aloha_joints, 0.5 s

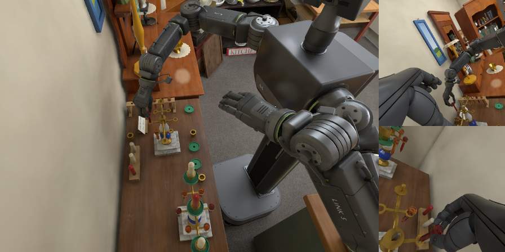R joints 83 59 -96 103 87 -41 -4, 535 -192 273, 0 3 -100, 68 73 2, 14, tips 13 25 105, 20 51 106, 6 52 105, -9 36 47, -18 35 43. L joints 57 69 -16 138 120 -63 12, 317 123 562, -2 -48 -88, -45 79 -42, 81, tips 13 10 103, 18 -89 104, 3 -90 105, -11 -90 102, -24 -88 86. Torso joints 833. Base. Camera 534 386 951, -17 -55 -81, -95 30 0
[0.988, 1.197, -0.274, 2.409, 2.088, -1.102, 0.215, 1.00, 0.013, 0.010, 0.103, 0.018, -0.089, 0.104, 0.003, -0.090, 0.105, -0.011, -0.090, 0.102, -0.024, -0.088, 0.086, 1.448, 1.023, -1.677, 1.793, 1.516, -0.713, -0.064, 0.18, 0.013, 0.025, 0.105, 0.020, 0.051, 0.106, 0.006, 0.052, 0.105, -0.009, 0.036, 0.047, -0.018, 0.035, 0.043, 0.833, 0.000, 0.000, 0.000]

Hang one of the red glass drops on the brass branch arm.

[0.983, 1.199, -0.272, 2.411, 2.087, -1.099, 0.212, 1.00, 0.013, 0.010, 0.103, 0.018, -0.089, 0.104, 0.003, -0.090, 0.105, -0.011, -0.090, 0.102, -0.024, -0.088, 0.086, 1.375, 0.989, -1.729, 1.736, 1.474, -0.608, -0.080, 0.00, 0.015, 0.037, 0.101, 0.018, 0.044, 0.104, 0.005, 0.048, 0.103, -0.009, 0.036, 0.047, -0.018, 0.035, 0.043, 0.834, 0.000, 0.000, 0.000]
